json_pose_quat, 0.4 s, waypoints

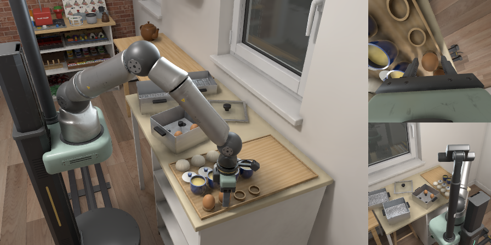R 453 -415 37, 0 0 -100, -38 -92 0, 59. Base. Camera 52 -1066 837, 30 78 -55, 93 -37 -1
{"arm": {"position": [0.453, -0.415, 0.037], "rotation": [0.000, 0.981, -0.194, 0.000], "gripper": 0.059}, "base": [0.000, 0.000, 0.000]}

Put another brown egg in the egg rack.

{"arm": {"position": [0.453, -0.415, 0.038], "rotation": [-0.002, 0.981, -0.194, 0.002], "gripper": 0.038}, "base": [0.000, -0.001, 0.000]}
